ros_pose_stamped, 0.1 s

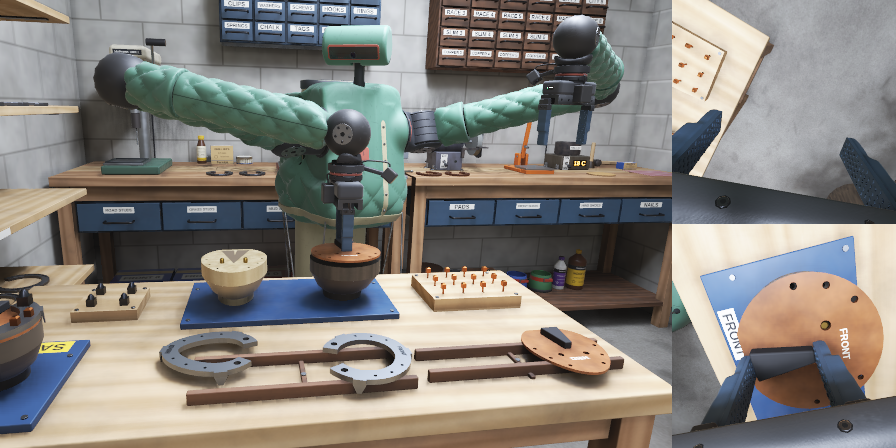R 668 -347 943, 0 0 -100, 96 -28 0, 53. L 734 147 1141, 0 0 -100, 0 100 0, 110. Base. Camera 1479 -758 1198, -87 42 -24, 43 90 2
right_pose: {position: {x: 0.6676, y: -0.3473, z: 0.9429}, orientation: {x: 0.801, y: 0.599, z: -0.002, w: 0.001}}
right_gripper: {position: 0.0534}
left_pose: {position: {x: 0.7343, y: 0.1472, z: 1.1410}, orientation: {x: 0.000, y: -1.000, z: -0.001, w: 0.001}}
left_gripper: {position: 0.1100}
base: {forward: 0.0000, left: 0.0000, turn_left: 0.000}

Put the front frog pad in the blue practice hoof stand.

right_pose: {position: {x: 0.6677, y: -0.3475, z: 0.9384}, orientation: {x: 0.801, y: 0.599, z: -0.002, w: -0.002}}
right_gripper: {position: 0.0475}
left_pose: {position: {x: 0.7339, y: 0.1473, z: 1.1412}, orientation: {x: 0.000, y: -1.000, z: -0.001, w: 0.001}}
